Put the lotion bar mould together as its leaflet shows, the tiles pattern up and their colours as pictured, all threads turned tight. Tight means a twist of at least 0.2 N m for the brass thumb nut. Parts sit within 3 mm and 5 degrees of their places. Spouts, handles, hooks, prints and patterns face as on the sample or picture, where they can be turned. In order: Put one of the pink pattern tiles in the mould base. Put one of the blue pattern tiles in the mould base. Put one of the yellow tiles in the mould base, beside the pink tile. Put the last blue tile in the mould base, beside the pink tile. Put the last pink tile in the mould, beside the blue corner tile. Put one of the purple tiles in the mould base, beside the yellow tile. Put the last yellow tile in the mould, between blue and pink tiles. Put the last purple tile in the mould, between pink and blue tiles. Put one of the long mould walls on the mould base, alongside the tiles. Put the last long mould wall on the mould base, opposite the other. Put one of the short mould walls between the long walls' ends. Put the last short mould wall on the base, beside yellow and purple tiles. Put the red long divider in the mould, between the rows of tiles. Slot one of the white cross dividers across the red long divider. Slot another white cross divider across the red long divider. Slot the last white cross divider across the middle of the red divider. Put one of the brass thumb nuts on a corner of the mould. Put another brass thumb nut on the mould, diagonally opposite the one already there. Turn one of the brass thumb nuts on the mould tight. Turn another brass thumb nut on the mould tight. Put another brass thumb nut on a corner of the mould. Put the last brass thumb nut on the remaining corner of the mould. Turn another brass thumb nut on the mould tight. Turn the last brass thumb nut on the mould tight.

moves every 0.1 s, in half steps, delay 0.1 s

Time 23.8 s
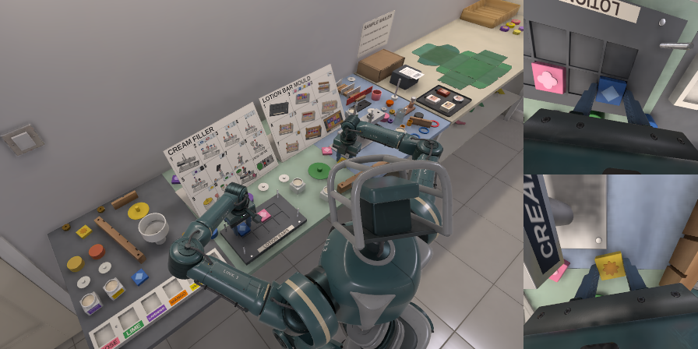C547 R576760506500600500579500439043e635704460 L465756419500600500422500437051e439684351

R500452500 L495456497500498500500e504474489
R498434498500498500500 L488444494500494500500
R490428490500488500500 L470444484500484500500
R477432481500476500500 L451456474500474500500
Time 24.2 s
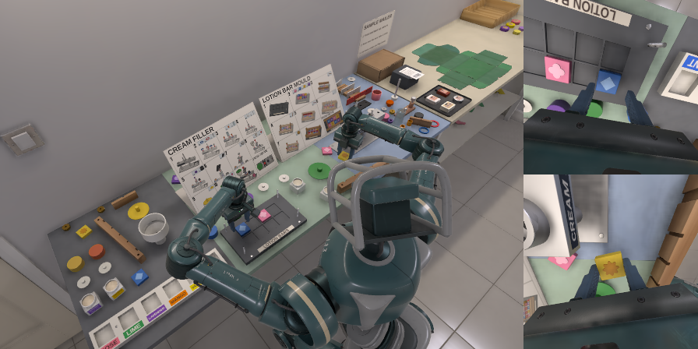C547 R575747506500600501582500442043e635701461 L462745418500600501426500433055e439678347

R460452468498460500500e479480509 L432476464500466500500
R445472457498446500500 L419492459500458500500
R433488448500432500500 L410498455500454500500
R425496441500424500500 L409500453498454500500e489502445
